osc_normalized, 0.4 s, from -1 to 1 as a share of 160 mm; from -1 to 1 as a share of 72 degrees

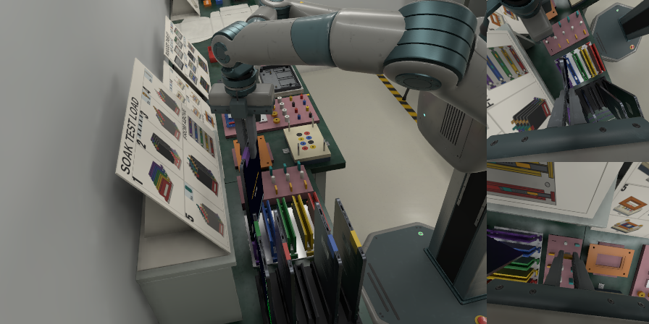R 621 -173 152, 8 0 -100, -6 -100 0, 20. L 632 27 326, 0 1 -100, -93 38 0, 7. Camera 720 712 893, -8 -75 -65, -97 20 -11

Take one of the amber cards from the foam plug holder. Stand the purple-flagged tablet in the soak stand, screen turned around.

[0.002, -0.001, -0.001, 0.000, 0.000, 0.000, 0.99, 0.045, -0.030, -0.016, -0.002, -0.007, 0.114, 1.00]
